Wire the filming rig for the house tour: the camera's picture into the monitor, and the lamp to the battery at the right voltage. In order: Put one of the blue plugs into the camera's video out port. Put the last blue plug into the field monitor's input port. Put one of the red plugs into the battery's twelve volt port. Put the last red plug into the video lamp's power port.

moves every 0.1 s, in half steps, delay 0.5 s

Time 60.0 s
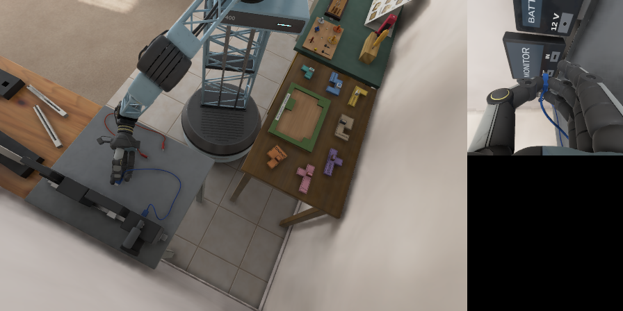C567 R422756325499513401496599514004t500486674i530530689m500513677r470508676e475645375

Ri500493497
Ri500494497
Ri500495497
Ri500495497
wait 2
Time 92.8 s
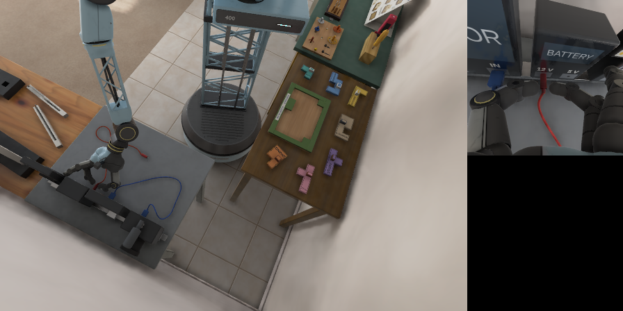C567 R399763317453560435414484548018t500477658i530610668m500518661r470610668e427624424

Rr500501499
Ri500503497
hold
hold
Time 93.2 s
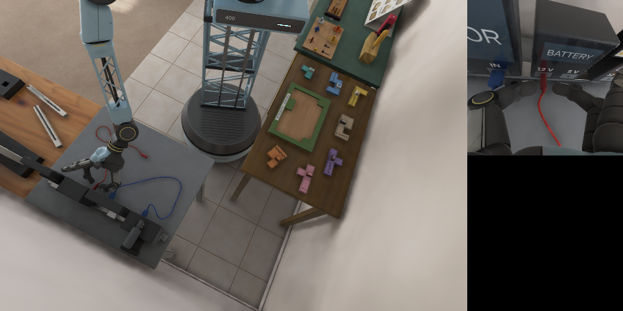C567 R399763317453560435414484548023t500475658i530621660m500522660r470623658e427624424

R502496502t500499500m500502500
R504488506
R509472517500498500500
R514458527502494504500
R521460540501484510500
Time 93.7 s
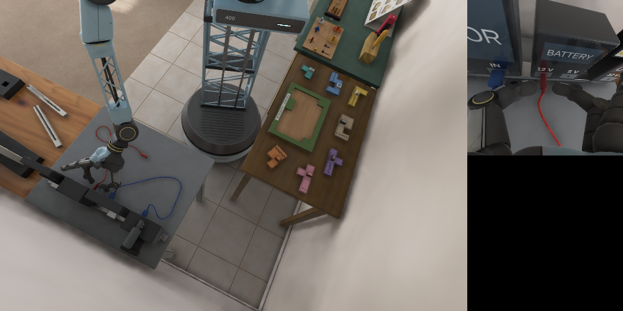C567 R399763317453560435414484548023t500475658i530625657m500522660r470624657e427624424

R527470548501476514500
R532486556499468516500
R534488558499464518500
R538496561497464516500
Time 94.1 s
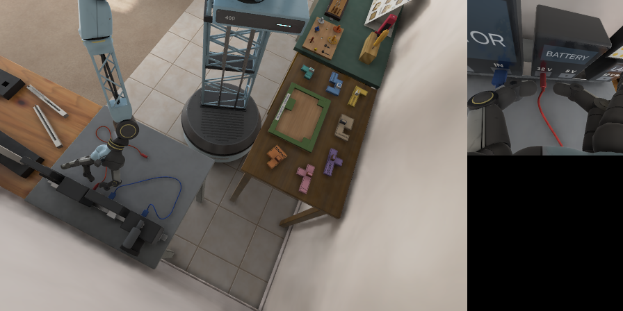C567 R400760319454560435413484547025t500475658i530625657m500523660r470624657e426622425

R540496561495462512500
R540500561494462506500
R538500561494460504500
R536502555496460500500
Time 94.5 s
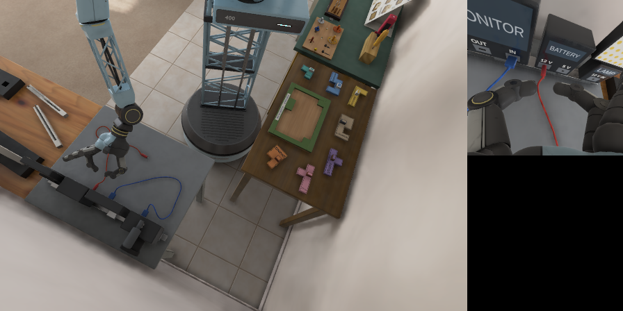C567 R404754327458556429409476535026t500475658i530625657m500524660r470624657e423615433

R535504551496460498500
R529506544498462496500
R525510540500466496500e489522567
R522510534500466496500e496506532
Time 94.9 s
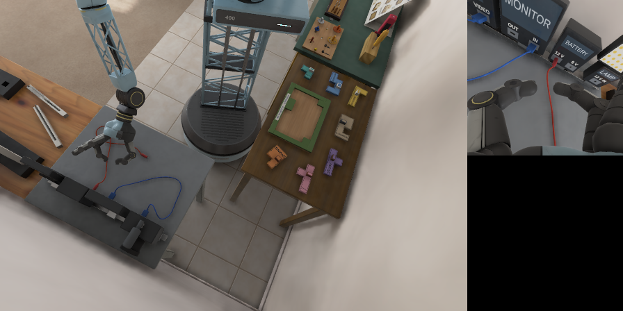C567 R413753340475551418406468509026t500475658i530625657m500524660r470624657e418616448

R520510529502466494500e503484490
R516512531504466494500e509468453
R516512529506464494500e515462425
R518512527508462495500e518468417
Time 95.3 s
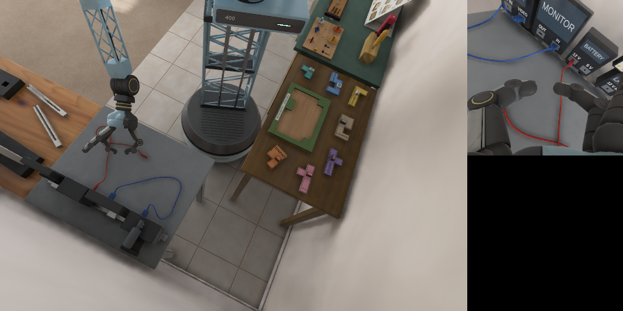C567 R421754350497550413406468485026t500475658i530625657m500524660r470624657e414619466

R516514523510462495500e522472411
R514516523512462495500e524484409
R513516519514462495500e526490412
R511514515516462495500e528496412
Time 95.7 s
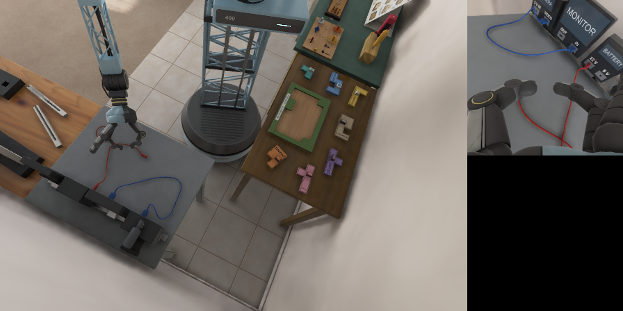C567 R425756356518551416411471464026t500475658i530625657m500524660r470624657e414617467

R509514511514466497500e527500422
R508512507512472499500e522506437
R506510504508482499500
R502504502504490500500
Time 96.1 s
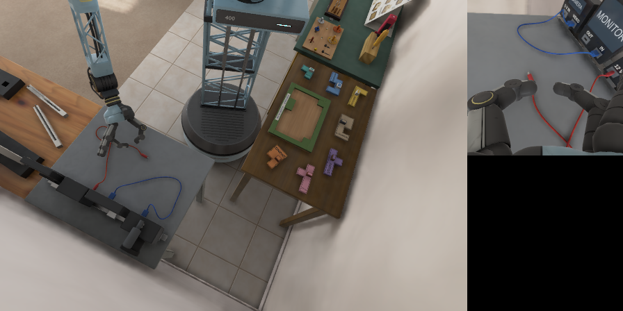C567 R429759361540555427423477440026t500475658i530625657m500524660r470624657e418612450

hold
hold
hold
hold
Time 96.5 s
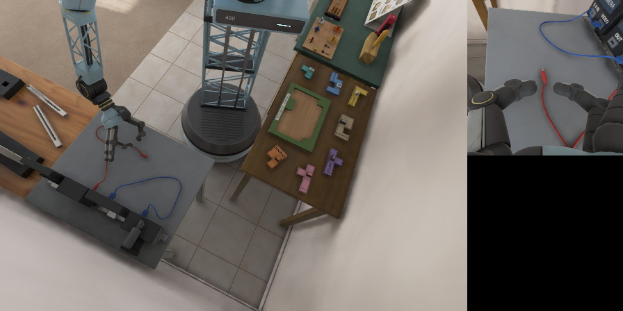C567 R431761364555560443437485423026t500475658i530625657m500524660r470624657e422612436

R502502496
R507508488500498500500
R514524471500492500500
R521538455500490500500
R525546458500490500500
R522544473e508542478
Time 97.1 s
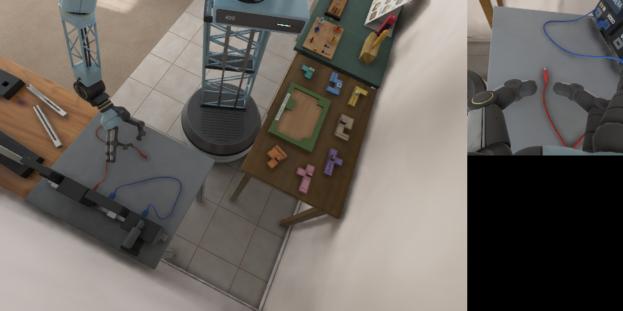C567 R431762364557561445440485422026t500475658i530625657m500524660r470624657e423612433

R513530489e500528496
R504516496
hold
R502502500
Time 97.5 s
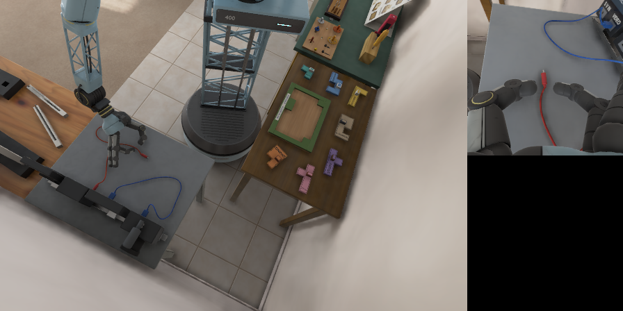C567 R433765361559561446442485420026t500475658i530625657m500524660r470624657e425617428

hold
hold
R500502502
R500504502
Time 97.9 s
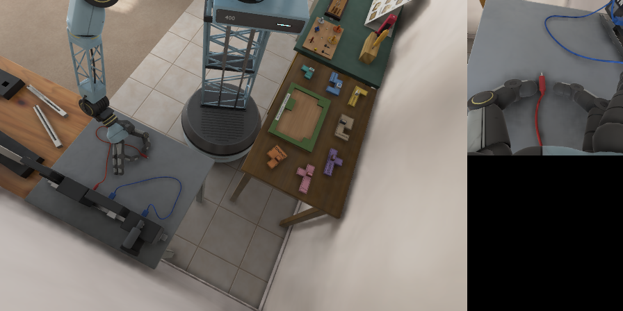C567 R437773356560561448445485418026t500475658i530625657m500524660r470624657e426624425

R500506502
R500508502
R500510500
R500510500
R500500500
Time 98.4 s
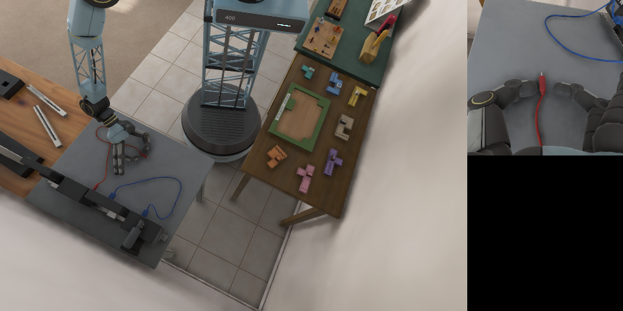C567 R437773356560561448445485418026t500475658i530625657m500524660r470624657e426624425

hold
hold
hold
hold
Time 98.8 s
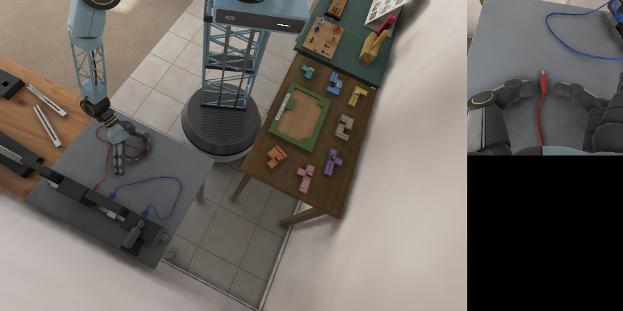C567 R437774356560561448445485418025t500475658i530625657m500524660r470624657e426626425

hold
Rt500503500m500497499
Rt500505500m500494499
Rt500505500m500495500
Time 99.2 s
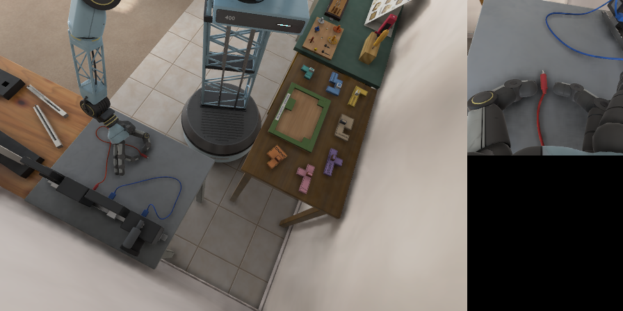C567 R437774356560561448445486418025t500475658i530625657m500524660r470624657e426625425

Rt500504500m500495500
Rt500503500m500495500
Rt500503500m500495500
Rt500503500m500495500
Rt500504500m500495500
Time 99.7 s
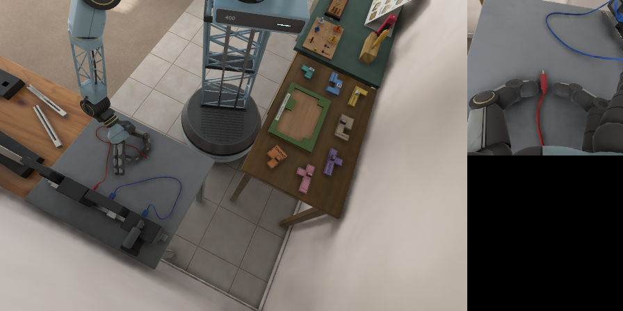C567 R437774356560561448445485418021t500477658i530625657m500521660r470624657e426625425

Rt500504500m500495500
Rt500504500m500495500
Rt500500499m500498499
Rt500506496i500496504m500489493r500496503
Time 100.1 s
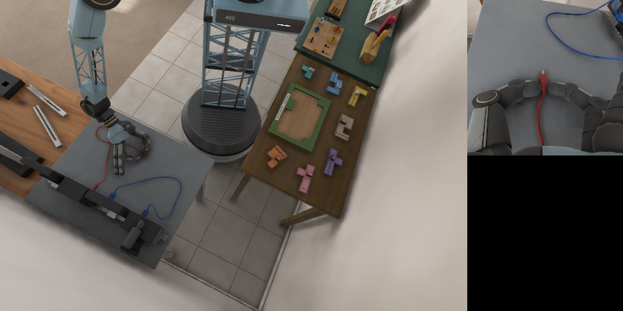C567 R437774356560561448445485418011t500481658i530625657m500515660r470624657e426626425

Rt500512491i500493506m500480486r500493506
Rt500516489i500493506m500476482r500493506
Ri500492506m500476483r500492506
Rt500517489i500492506m500475483r500492506
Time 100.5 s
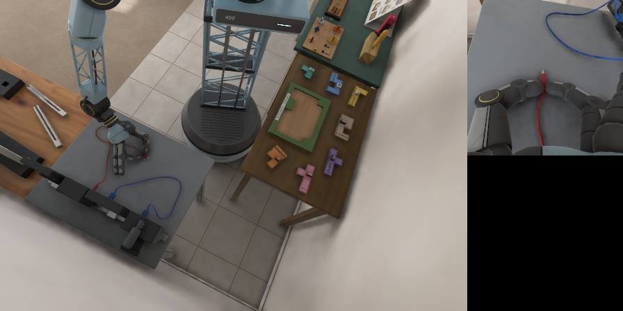C567 R437774356560561448445485418004t500483659i530625657m500511661r470624657e426626425

Ri500492506r500492506
Rt500518488i500492505r500492506
Ri500492505
R502500500i500492505r500492506
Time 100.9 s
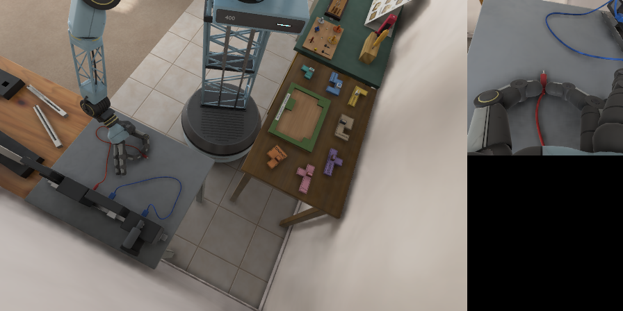C567 R437774356560561448445485418004t500483659i530618662m500511660r470620661e426625425

R502496500i500492505
R502488500
R502468500r500492505
R500446500r500492505
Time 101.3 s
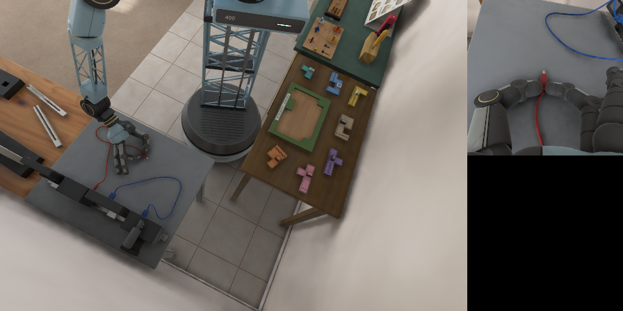C567 R437774356560561448445484418004t500483659i530609669m500510660r470617664e426625425

R500444500r500493504e504448502
R500460500r500493504e502466504
R500482500e500486504
R500494500r500495502
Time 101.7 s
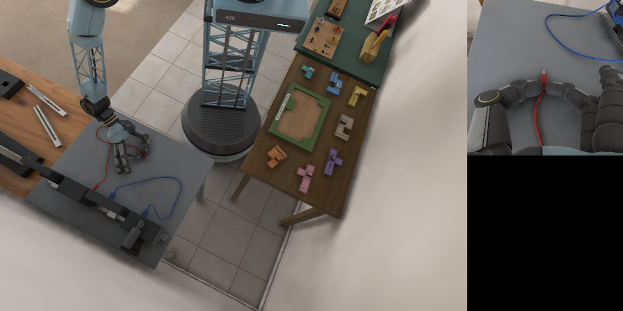C567 R437773356560561448444485418004t500483659i530600674m500510660r470611668e426624425

hold
Rr500497501
Rr500496502
hold
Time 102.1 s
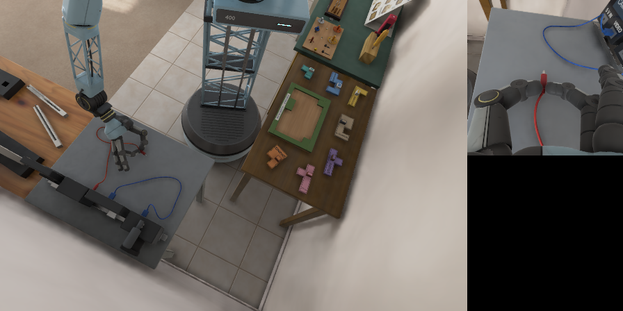C567 R437763356560561448444485418004t500483659i530600675m500510660r470602673e427615426

R498498500
R492494499500506500500
R482486499500516500500
R470480500500528500500
R456474501500536502500
R448474500500540500500e480472557
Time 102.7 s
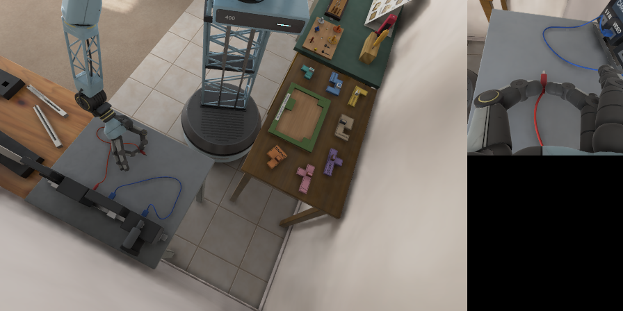C567 R437763356560561448445485418004t500483659i530600675m500510660r470596676e427615426

R444476500500540500500e478480563
R440482500500540500500
R436484500498540502500
R432488499498540502500
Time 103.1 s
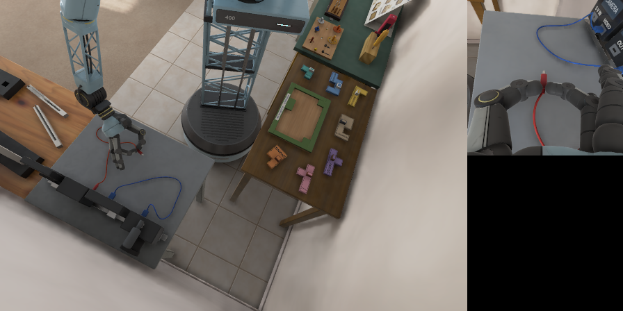C567 R433761356555561443437485424004t500483659i530600675m500510660r470594677e425612429

R428490499500542502500e482502555
R426494497500542500500e484504553
R426498495500542500500e484512551
R426500491500542502500
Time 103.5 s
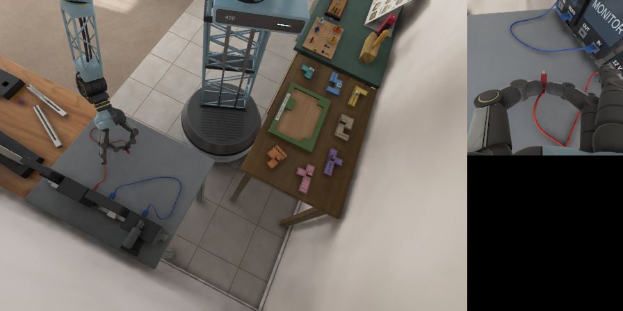C567 R422756355537561430419486444004t500483659i530600675m500510660r470594677e422607440

R427504487500542502500
R427508487500542502500
R429512485500540502500
R429514479500540502500
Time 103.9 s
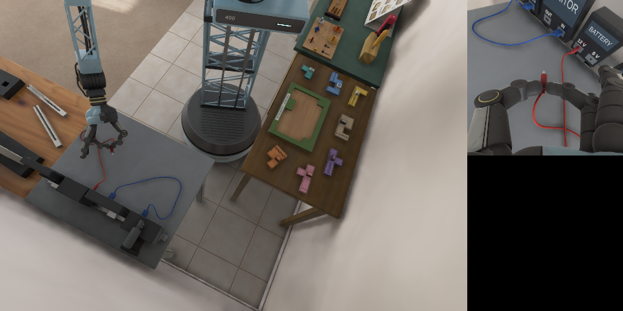C567 R407754355516561422406485469004t500483659i530600675m500510660r470594677e419606450

R432516473500540502500
R436518470500540502500
R444520470500538502500t500518487m500476484
R456516473500532502500
